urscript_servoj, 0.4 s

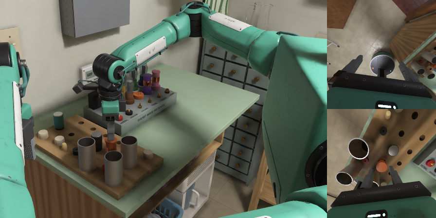R joints 96 50 -108 108 -90 76 40, 554 -253 1018, 0 0 -100, 29 -96 0, 46. L joints 91 31 -80 91 -89 101 -120, 622 136 1165, 0 0 -100, 0 -100 0, 110. Torso joints 731. Base. Camera 310 555 1572, 9 -87 -49, -99 -14 6
servoj([1.6747, 0.8746, -1.8788, 1.8808, -1.5731, 1.3326, 0.6987]) # right
rq_move(148) # right
servoj([1.5948, 0.5465, -1.3950, 1.5924, -1.5464, 1.7588, -2.0911]) # left
rq_move(0) # left
set_torso([0.731])
set_base([0.000, 0.000, 0.0000])

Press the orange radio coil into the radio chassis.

servoj([1.6158, 0.8637, -1.8963, 1.8649, -1.6260, 1.2816, 0.7074]) # right
set_base([0.000, 0.000, -0.0002])
